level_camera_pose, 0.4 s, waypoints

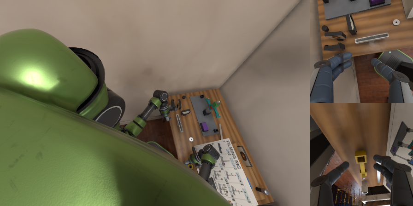R 278 971 -49, 2 94 -33, 100 -1 3, 57, tips 0 -38 145, 12 36 147, -12 37 147. L 121 850 312, 40 91 11, -7 15 -99, 46, tips 0 32 145, 12 -30 146, -12 -30 146. Base. Camera 1029, 0 90 43, 100 0 0
R569743238502594467600499503057t500500500i500500500m500500500 L530712328540591511493515401046t500500500i500500500m500500500 B500500500

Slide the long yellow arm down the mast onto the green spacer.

R570751234501594466600500504044t500507500i500493500m500493500 L530712328541591511493515401045
